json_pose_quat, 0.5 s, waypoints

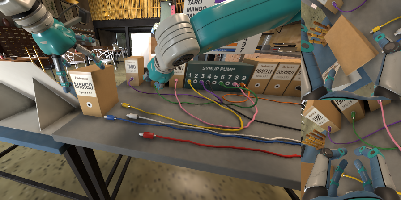R 566 -96 127, 83 1 -56, -55 -14 -82, 25, tips 0 -19 123, 19 0 123, 0 19 123, -20 0 123. L 553 142 184, 60 -24 -77, -37 -93 0, 112, tips 0 63 123, 96 0 108, 0 -62 123, -96 0 109. Base. Head -9 28. Camera 168 -14 245, 88 -14 -46, -15 -99 0
{"right": {"position": [0.566, -0.096, 0.127], "rotation": [0.313, -0.667, 0.577, -0.352], "gripper": 0.025, "thumb": [0.000, -0.019, 0.123], "index": [0.019, 0.000, 0.123], "middle": [0.000, 0.019, 0.123], "ring": [-0.020, 0.000, 0.123]}, "left": {"position": [0.553, 0.142, 0.184], "rotation": [0.064, 0.923, -0.176, 0.336], "gripper": 0.112, "thumb": [0.000, 0.063, 0.123], "index": [0.096, 0.000, 0.108], "middle": [0.000, -0.062, 0.123], "ring": [-0.096, 0.000, 0.109]}, "base": [0.000, 0.000, 0.000], "head": [-0.154, 0.481]}

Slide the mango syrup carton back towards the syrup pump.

{"right": {"position": [0.565, -0.097, 0.128], "rotation": [0.314, -0.669, 0.572, -0.356], "index": [0.018, 0.000, 0.122]}, "left": {"position": [0.589, 0.126, 0.140], "rotation": [0.065, 0.922, -0.178, 0.337], "index": [0.096, 0.000, 0.109], "ring": [-0.096, 0.000, 0.110]}, "base": [-0.001, 0.000, 0.000], "head": [-0.152, 0.481]}
